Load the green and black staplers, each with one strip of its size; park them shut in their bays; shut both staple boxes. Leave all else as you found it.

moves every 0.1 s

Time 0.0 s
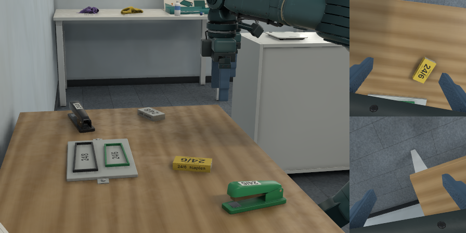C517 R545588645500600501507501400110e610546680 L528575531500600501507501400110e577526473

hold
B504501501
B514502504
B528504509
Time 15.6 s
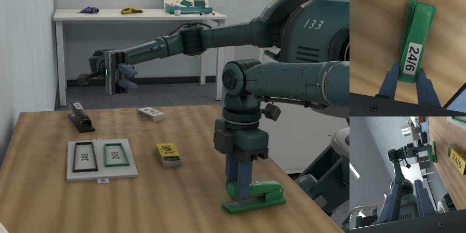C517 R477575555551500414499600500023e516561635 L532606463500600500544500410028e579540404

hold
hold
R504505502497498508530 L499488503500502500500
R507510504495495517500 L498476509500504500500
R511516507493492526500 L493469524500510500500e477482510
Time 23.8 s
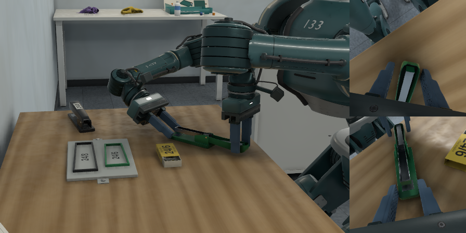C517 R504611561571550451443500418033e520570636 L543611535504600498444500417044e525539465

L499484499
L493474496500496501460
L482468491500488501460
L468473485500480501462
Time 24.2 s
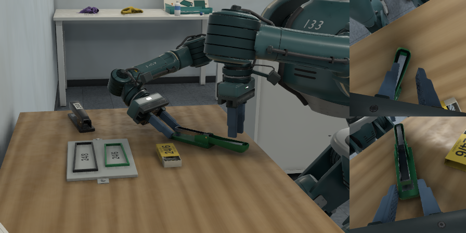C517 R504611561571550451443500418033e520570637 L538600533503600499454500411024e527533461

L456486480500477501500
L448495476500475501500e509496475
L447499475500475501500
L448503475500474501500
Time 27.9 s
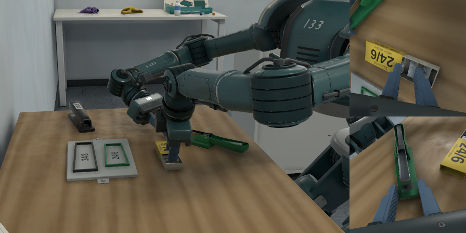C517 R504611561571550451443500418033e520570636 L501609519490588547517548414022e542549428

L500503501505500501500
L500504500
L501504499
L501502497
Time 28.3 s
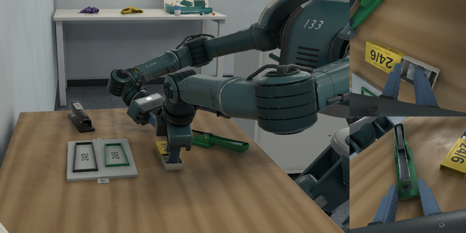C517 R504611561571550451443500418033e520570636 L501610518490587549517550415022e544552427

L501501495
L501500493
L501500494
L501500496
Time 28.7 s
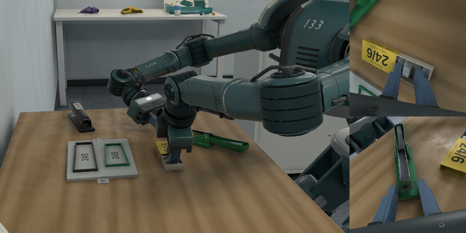C517 R504611561571550451443500418033e520570636 L501610516490587549517550415022e545552425

L501498499
L500495501
L498493508
L496496520
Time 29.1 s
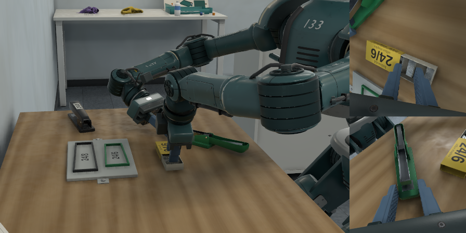C517 R504611561571550451443500418033e520570636 L501608518490587549517550415022e544551426

L495500524
L496502518
L498503509
L499505503
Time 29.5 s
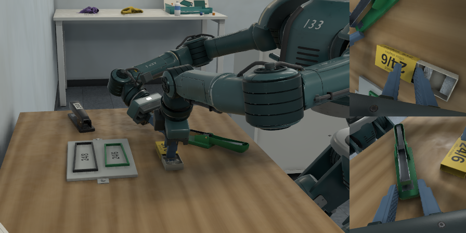C517 R504611561571550451443500418033e520570636 L500609525490587549517550415022e540552431

L500505500
L501502497
L501500495
L501500495
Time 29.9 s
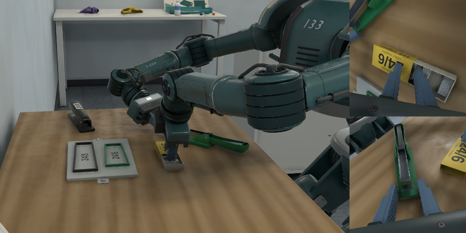C517 R504611561571550451443500418033e520570636 L500610523490587549517550415022e540552431

L501498497499500500500
L500495500496500499500
L500495500491500498496
L500497496486500497500
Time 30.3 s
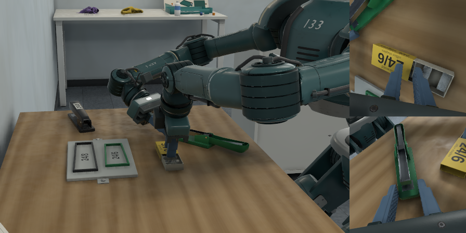C517 R504611561571550451443500418033e520570636 L500608523492591541518542411018e539550432

Re500500500 L501500491481500496500e485477522
L502500488476500496500
L502499488475500496500
L502499490479500496500
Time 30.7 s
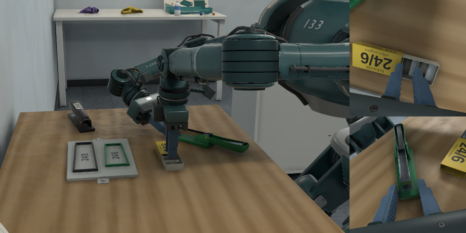C517 R504611561571550451443500418033e520570636 L501608518498600509519509402018e532540443

L501499493486499497500
L501499496493500499500
L500500499498500500500
L500500500
hold
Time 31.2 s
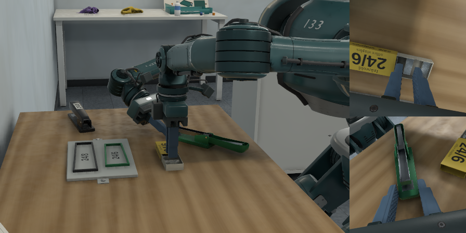C517 R504611561571550451443500418033e520570636 L501608517500600500520500402018e530538449

L500502500
L501507499
L502511499
L501510500
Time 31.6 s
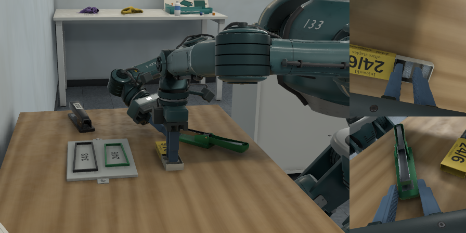C517 R504611561571550451443500418033e520570636 L502611517500600500520500402018e530539448

L501508500
L500504500
hold
hold
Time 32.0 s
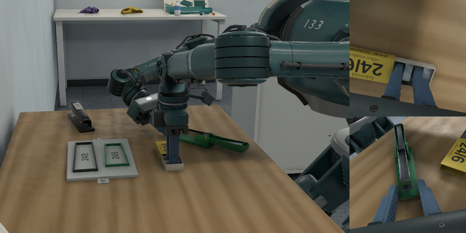C517 R504611561571550451443500418033e520570636 L502613517500600500520500402018e530540449

L500500500500500500492
hold
hold
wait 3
L500490500
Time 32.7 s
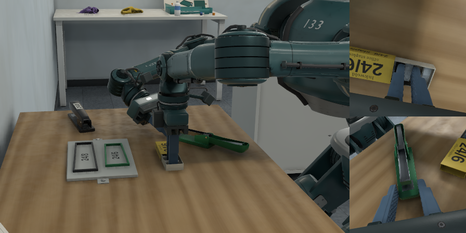C517 R504611561571550451443500418033e520570636 L502613517500600500520500402012e530540449

L500480501500501500500
L501471508500507501500
L504469518500515501500
L507475534500523502500
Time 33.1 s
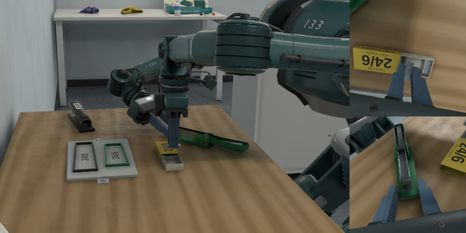C517 R504611561571550451443500418033e520570636 L502602520499600500509500400012e530535450

L509484547500528503500
L511494554500529503500
L511499555501528503500
L512501556501528503500
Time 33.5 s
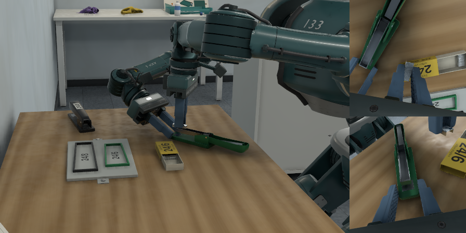C517 R504611561571550451443500418033e520570636 L507598541495600502469500405012e525534467

L511502551501526503500
L507508534501517502500
L503513517501509501500
L501510505
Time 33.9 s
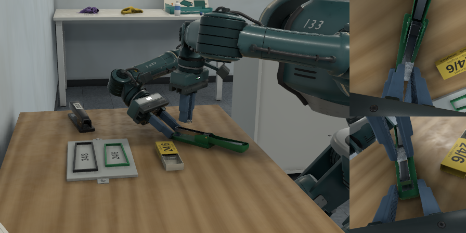C517 R504611561571550451443500418033e520570636 L510601557493600504444500417012e524537480

hold
L500501500
hold
hold
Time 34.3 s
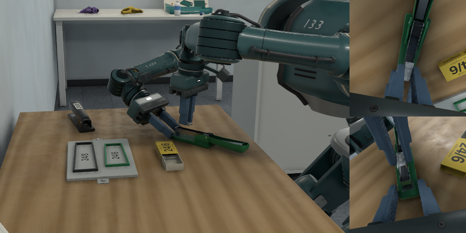C517 R504611561571550451443500418033e520570636 L510602557493600505444500417012e524537480

hold
L500503499
L500506499
L501507500
L501506501
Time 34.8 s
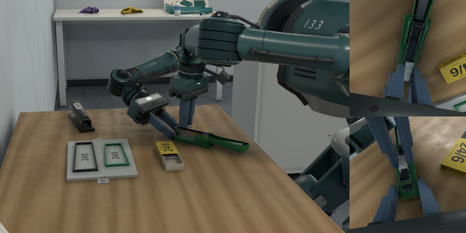C517 R504611561571550451443500418033e520570636 L510604557493600505444500417012e524538480

L500505500
L500503500
hold
L501501501
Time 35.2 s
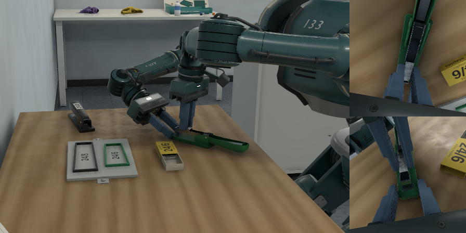C517 R504611561571550451443500418033e520570636 L510605557493600505444500417012e524539480

hold
L501501501
L500501501499500498500
L500502500498500497500
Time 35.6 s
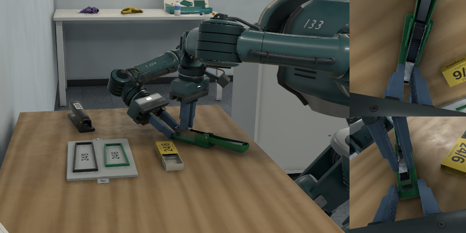C517 R504611561571550451443500418033e520570636 L510606557494600504444500417012e524539481

L500501500497500495500
L500501500497500495500
L500501500498500497500
L500501500499500499500
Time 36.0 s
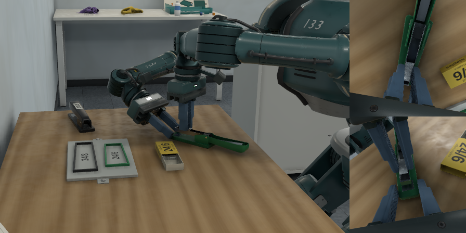C517 R504611561571550451443500418033e520570636 L510606557500600500444500417012e524540484

hold
hold
L500501500500500500507
hold
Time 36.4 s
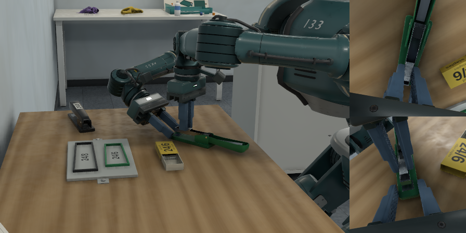C517 R504611561571550451443500418033e520570636 L510606557500600500444500417014e524540484

hold
L500500500
L500494499500500500527
L501484499
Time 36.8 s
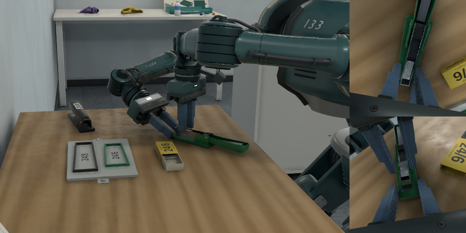C517 R504611561571550451443500418033e520570636 L510606557500600500444500417028e524540484

L510479493e501485491
L525481483e502481479
L537486474e502485471
L543493471e503489469
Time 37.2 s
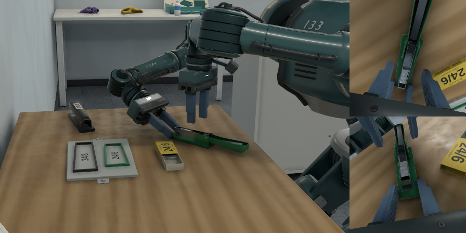C517 R504611561571550451443500418033e520570636 L519598551500600500444500417046e524533476

L547500469e503494470
L547506468500500500500e504496474
L541515472
L531528480
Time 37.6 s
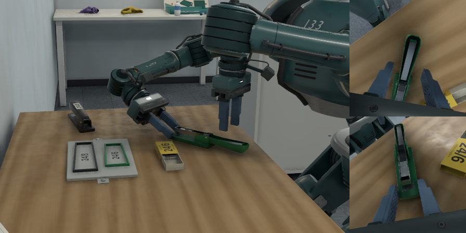C517 R504611561571550451443500418033e520570636 L538600539499600500444500417046e526532465

L520532488
L509527495
L503518498500500499478
L500509500
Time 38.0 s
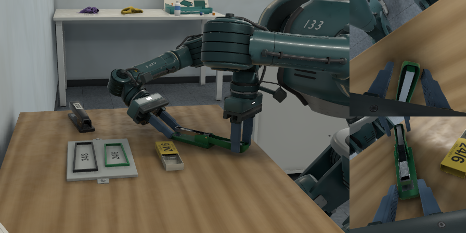C517 R504611561571550451443500418033e520570636 L543612535500600500444500417043e525537465

L499503500
L500501500
hold
hold
R500500499
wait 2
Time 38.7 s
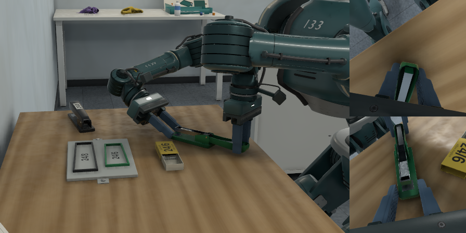C517 R504611561572550452444500417033e520570636 L543612535500600500444500417028e525538464

L500498500498500497500
L500494500496500494500
L500490499493500490500
L500487500491500487500
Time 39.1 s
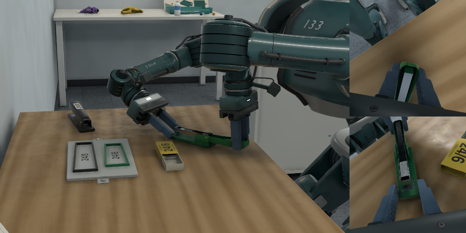C517 R504611561572550451444500417033e520570636 L543609535511599492444500417028e525538466

L499482500487500482500
R500500500500501500500 L497477502484500477500
R501500500 L494473504483500477500
L491472507487499481500
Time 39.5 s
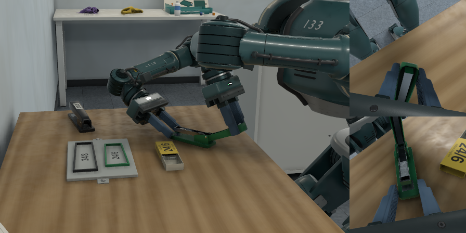C517 R504611561571550451444500417033e520570636 L542599536542586472444500417028e524539476

L487474509495500492500
L483477511502500503500
L480480514505500508506
L477483515506500509500
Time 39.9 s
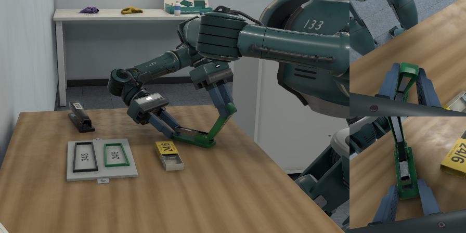C517 R504611561571550451443500418033e520570637 L535590541541587473444500417028e524536481

L475487517506500509500
L475490517506500510500
L475495517506500509500
L474499517506500509500
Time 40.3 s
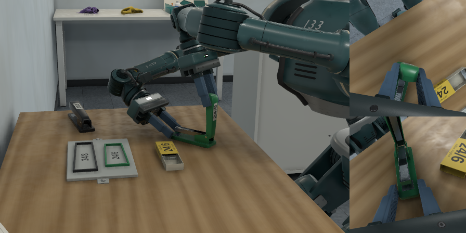C517 R504611561571550451443500418033e521570637 L524587548530593480444500417028e525532484

L474504518506500509500
L474507518506500509500
L476512517506499509500
L477515515506500509500e500503506
